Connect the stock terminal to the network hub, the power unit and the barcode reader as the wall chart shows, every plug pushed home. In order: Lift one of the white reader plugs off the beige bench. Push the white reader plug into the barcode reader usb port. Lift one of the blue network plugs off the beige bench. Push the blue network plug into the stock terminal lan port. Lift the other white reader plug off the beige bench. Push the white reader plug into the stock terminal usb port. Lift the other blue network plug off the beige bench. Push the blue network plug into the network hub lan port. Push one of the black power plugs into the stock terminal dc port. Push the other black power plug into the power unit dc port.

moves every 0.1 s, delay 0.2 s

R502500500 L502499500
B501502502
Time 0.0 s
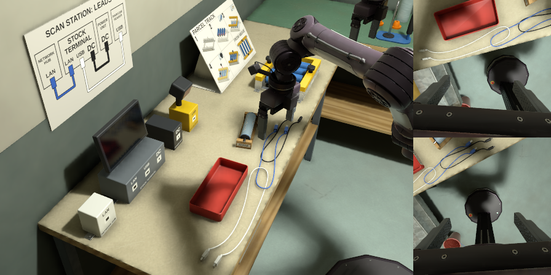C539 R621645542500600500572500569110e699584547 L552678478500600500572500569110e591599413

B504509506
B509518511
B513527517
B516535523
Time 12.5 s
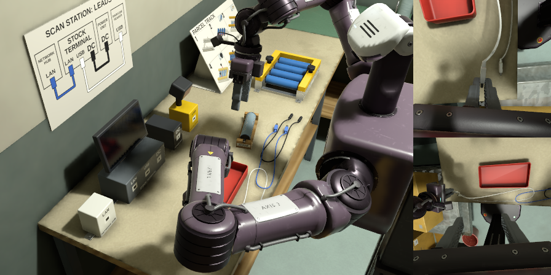C539 R526661480489596474536528589059e593608544 L502725431496600506578507437008e504636356

R500546509476494512500 L513483548510524506500
R499546509476493512500 L513485549510524506500
R499545509476493512500 L512485548511524506500e495496521
R498544507477494512500 L512486544510523505500e497494521
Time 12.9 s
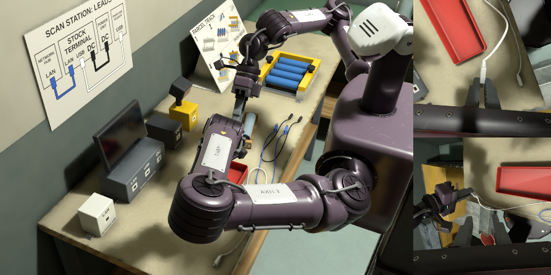C539 R524682484477578442521562575032e606637563 L507717450493597521550522416008e502630365

R497539502479494511500 L511487539509521505500
R496527489484495508500 L509490529507516504500
R495516480490497505500 L506493518505510502500
R496506485 L503496507503505501500
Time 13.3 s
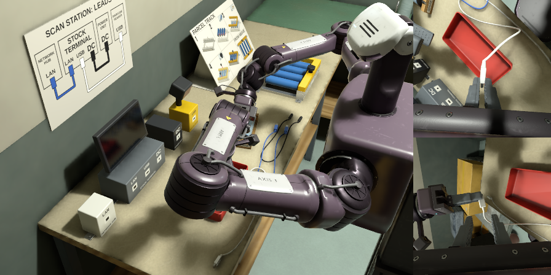C539 R523701488473549417502586550032e617654566 L512711471495593537516537409008e500627374

hold
R501499499500501500500
hold
hold
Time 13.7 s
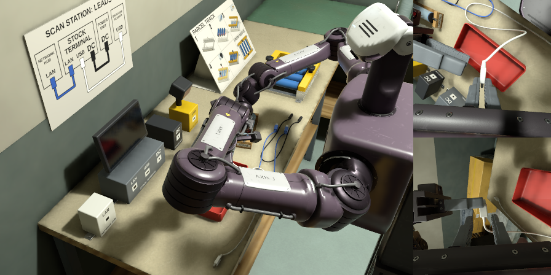C539 R521705483473540412496590542032e614658566 L514709476497591542506542409008e500628376

hold
hold
hold
R501499498 L500499498
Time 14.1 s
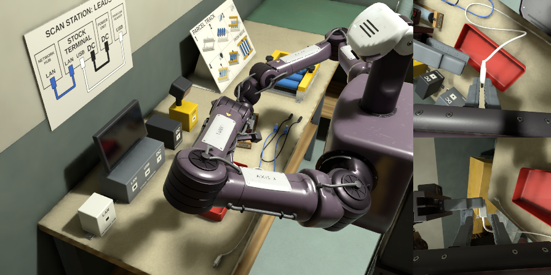C539 R521705483472540413497591542032e614658566 L514709476497591542507542409008e500628376

L500500497
R501499498
R501499498
hold
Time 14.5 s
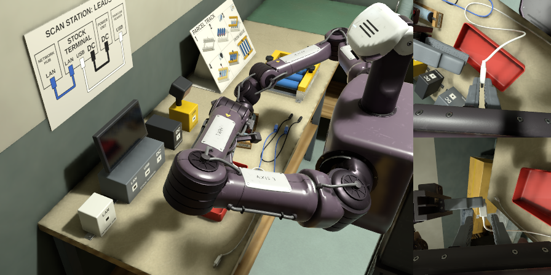C539 R521705482473540413497591542032e614658566 L513709475497591542507542409008e500628376

hold
R499505490500500501500e491501500
R497511481499500501500e484502499
R496511480e484505498 L500499499
R496507484
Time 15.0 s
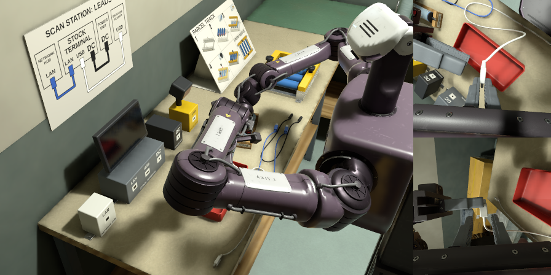C539 R521706481472540412496591542032e613658566 L514709475497591542507542409008e500628376

R498504490
hold
hold
R501499499500500500468
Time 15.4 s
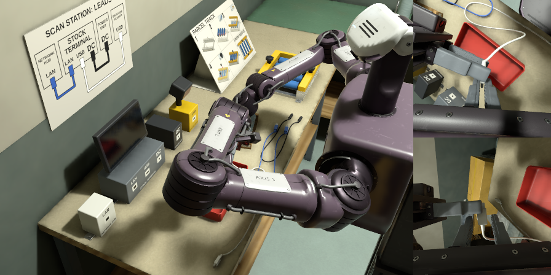C539 R519710474472539412496591541032e608660565 L513709475497591542507542409008e500628376

R501499499
hold
hold
hold
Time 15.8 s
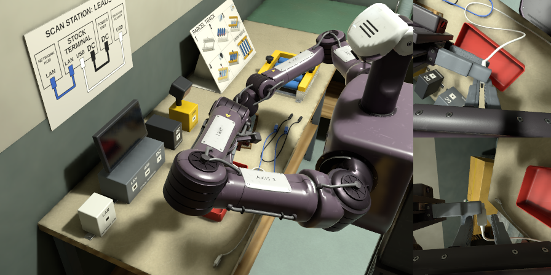C539 R519710474472539412496591541032e608660565 L513709475497591542507542409008e500628376

hold
hold
hold
L501499499500500500516
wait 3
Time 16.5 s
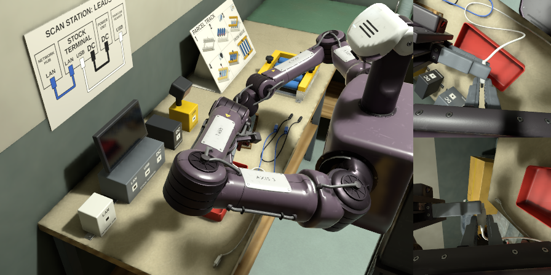C539 R519710474472539412496591541015e608660565 L513709475497591542507542409008e500628376

hold
hold
L501494496
L501484491
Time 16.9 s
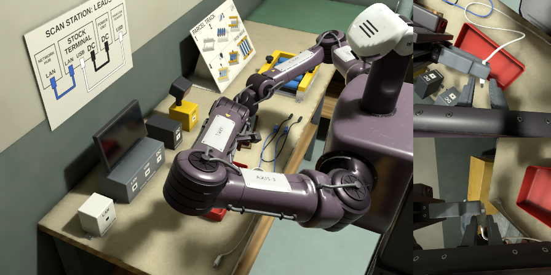C539 R519710474472539412496591541015e608660565 L513709475497591542507542409024e500628376

R503500505503501500500 L501474484499500499500
R506502517507503499500 L499467476497500498500
R508503530512505498500 L494475467494501496506e512492474
R511505542516506497500 L487493460492502494500e510499475
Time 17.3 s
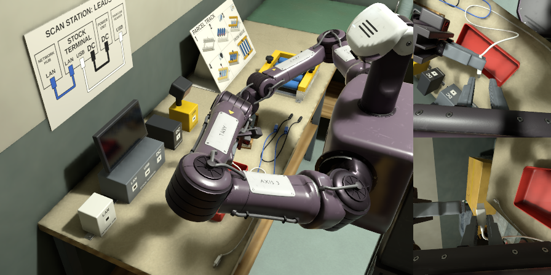C539 R520710476471542414497590544015e609659565 L513701470498591541507541409024e502626371

R512506549518507496500 L481507458490501493500
R511507551519508496500 L479514457489501492500
R509507552520508496500 L479516457489502492500
R506507553520508496500 L479516457489502493500
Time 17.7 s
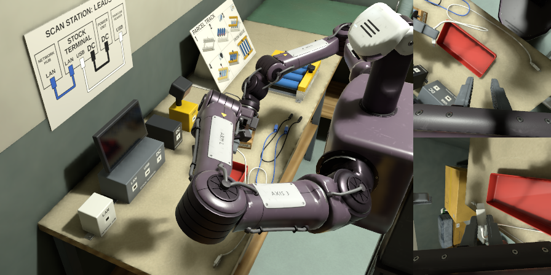C539 R524712496465562430507576564015e620654566 L507699453507596529509528404030e506625360

R503508553520508496500 L480515457489501493500e503496499
R499508554520508496500e496491500 L480515457489501493500e503490503
R495509554520508496500e490490500 L481512462490501494500e500493506
R492509554520508496500 L485510469492501495500e498496508
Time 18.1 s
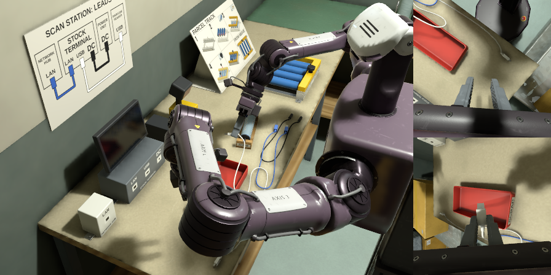C539 R526716519462581455519554582015e626651565 L497706434519597513509511401030e508627355

R490509553520508496500 L490507479494501497500e498495508
R488509553520508496500 L496503491e498495507
R488510552520508497500 L500500497499500500500
R488510550519508497500
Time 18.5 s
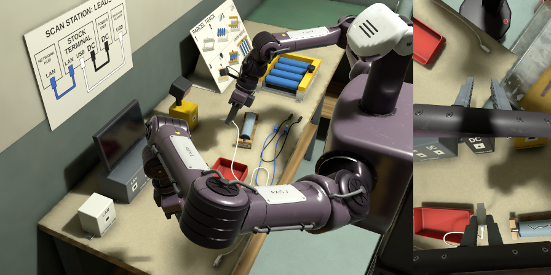C539 R522720543464592486532527591015e621647565 L491710423526597502508500400030e508625357

R488515541515507497500
R487522528510504498500
R487526517506502499500
R489526509
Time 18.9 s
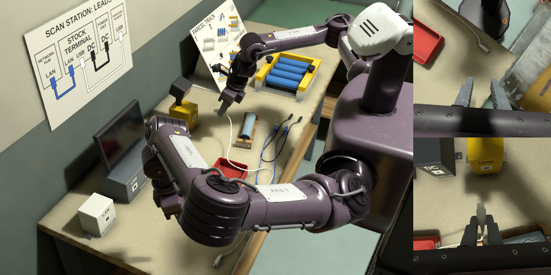C539 R517726563469594512542503590015e612646565 L491710423526597502508500400030e508624357

R493519504
R497508501
R500500499500500501500
hold
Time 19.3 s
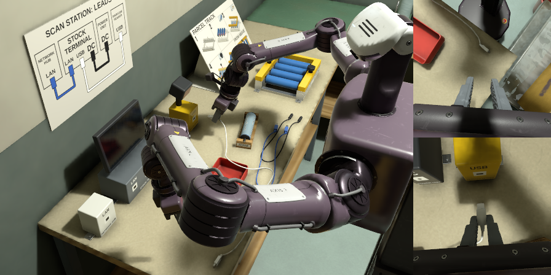C539 R512736567469594515543500590015e605649564 L491710423526597502508500400030e508624357

hold
hold
L501500500
hold
R498502501
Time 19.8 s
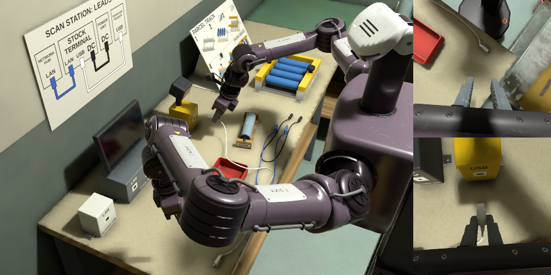C539 R512736567469594515543500590015e605649564 L491710423526597502508500400030e508624357

R492506504
R487509507
R484511508
R484511508e478502494
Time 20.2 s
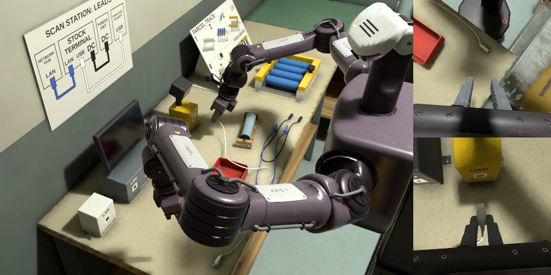C539 R511737568469594515544500590015e603650564 L491710423526597502508500400030e508624357

R486510507500500500500
R490505505
R497502502
hold
